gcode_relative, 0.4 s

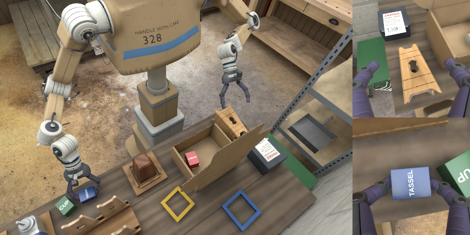R 336 -539 27, 48 -12 -87, -24 -97 0, 54, tips 0 -37 146, 0 34 146. L 383 196 177, 72 -20 -67, -26 -96 0, 110, tips 0 64 146, 0 -63 147. Base. Camera 710 -394 896, -46 35 -81, 56 82 4

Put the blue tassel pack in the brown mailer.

T1 G91 G1 X-9.1 Y25.3 Z69.2 A-1.0 B-4.6 C3.8 S39.4
T2 G91 G1 X0.0 Y0.0 Z0.0 A0.0 B0.0 C0.0 S109.7
